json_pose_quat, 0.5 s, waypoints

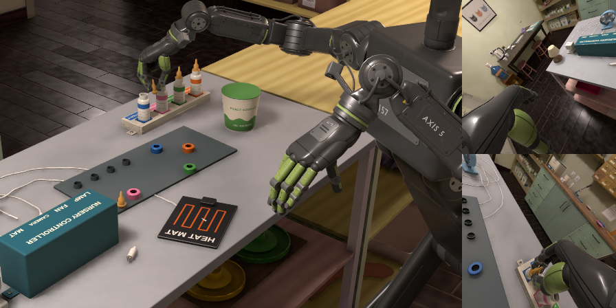R 421 -613 998, 1 1 -100, 87 -49 1, 6, tips 15 36 124, 24 57 125, 6 57 125, -10 42 56, -22 42 51. L 483 267 1185, 0 0 -100, -100 0 0, 96, tips 15 12 123, 21 -106 124, 4 -106 125, -13 -107 122, -28 -104 102. Base. Camera 1068 1163 1840, -39 -78 -48, -90 43 4
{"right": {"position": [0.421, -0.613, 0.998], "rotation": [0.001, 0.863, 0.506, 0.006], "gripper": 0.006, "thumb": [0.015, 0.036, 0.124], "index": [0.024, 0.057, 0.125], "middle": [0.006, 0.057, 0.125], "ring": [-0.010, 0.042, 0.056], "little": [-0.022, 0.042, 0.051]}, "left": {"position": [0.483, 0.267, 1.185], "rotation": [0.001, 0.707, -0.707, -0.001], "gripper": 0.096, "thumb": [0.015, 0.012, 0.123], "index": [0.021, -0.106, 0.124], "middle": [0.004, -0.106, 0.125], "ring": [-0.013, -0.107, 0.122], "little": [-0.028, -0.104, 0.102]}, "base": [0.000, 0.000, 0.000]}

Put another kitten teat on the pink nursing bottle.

{"right": {"position": [0.372, -0.688, 0.998], "rotation": [-0.001, 0.879, 0.477, 0.001], "gripper": 0.000, "thumb": [0.016, 0.044, 0.121], "index": [0.023, 0.052, 0.123], "middle": [0.006, 0.053, 0.123], "ring": [-0.011, 0.042, 0.056]}, "left": {"rotation": [0.001, 0.707, -0.707, 0.000]}}
